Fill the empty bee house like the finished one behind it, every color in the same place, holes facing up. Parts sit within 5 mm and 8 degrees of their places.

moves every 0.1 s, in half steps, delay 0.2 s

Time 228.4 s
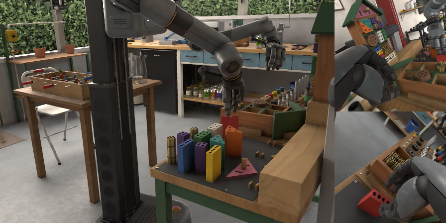C517 R551582518500600501542499591033t517522624i526572625m506571625r487540566e474485472 L609556592473585454481543588010t517466623i525440624m506440625r486440621e538533668

R500530500t500504499r500500498
R500524500t500501500i500500501r500500501
R500514500t500503500i500499500m500499500r500500499
Rt500500501i500499500r500500501
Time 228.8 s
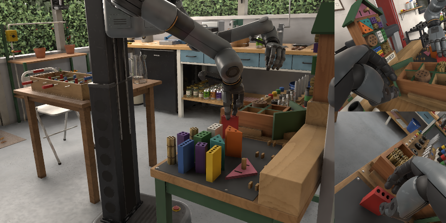C517 R551588518499600501541500591026t517526623i525568625m506568624r487540566e476488473 L609556592473585454481543588010t517466623i525440624m506440625r486440621e538533668

Ri500500499
R498500501t500499500i500501500
Rt500503499i500498500m500498500
Rt500506500i500497501m500496501
Rt500505500i500496500m500496500
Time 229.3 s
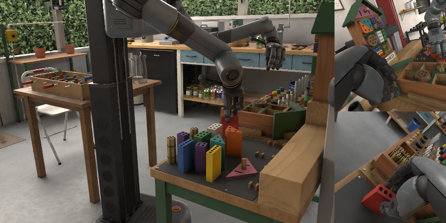C517 R551588518499600500541500591024t517527624i525568624m506567624r487540566e476489473 L609556592473585454481543588010t517466623i525440624m506440625r486440621e538533668

Rt500504500i500495500m500495500
Rt499500500i499494500m500497500
Rt500502500i500499500m500499500
Rt500505499i500500499m500499499r500500498
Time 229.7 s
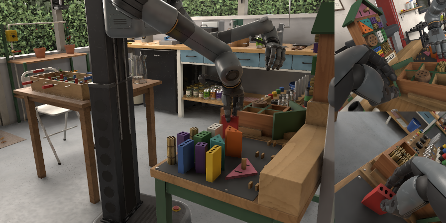C517 R551588518499600500541500591017t517530624i525563625m506563625r487540566e476489473 L609556592473585454481543588010t517466623i525440624m506440625r486440621e538533668

Rr500500497
R500496500t501507498i500497499m500497499r500500497
R500480500r500500497
R500458500500502500500
